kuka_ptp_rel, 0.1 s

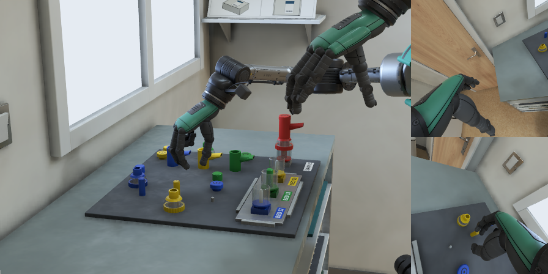R joints 83 50 -69 94 -114 68 -153, 603 -195 99, -1 -1 -100, 96 27 -2, 27, tips 15 26 124, 24 68 125, 7 68 126, -10 40 66, -22 39 59. L joints 110 68 -57 116 86 -105 46, 421 265 336, -1 0 -100, -100 -3 1, 96, tips 15 12 123, 21 -106 124, 4 -106 125, -13 -107 122, -28 -104 102. Torso joints 259. Base. Camera 678 1174 553, -7 -96 -28, -100 8 -2

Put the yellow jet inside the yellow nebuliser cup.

R: PTP_REL {A1 -0.16, A2 -1.31, A3 -0.23, A4 -2.53, A5 -0.27, A6 -0.83, A7 -0.58}
R: GRIP(26.9)
L: PTP_REL {A1 0.04, A2 0.05, A3 0.05, A4 0.10, A5 0.06, A6 -0.04, A7 0.06}
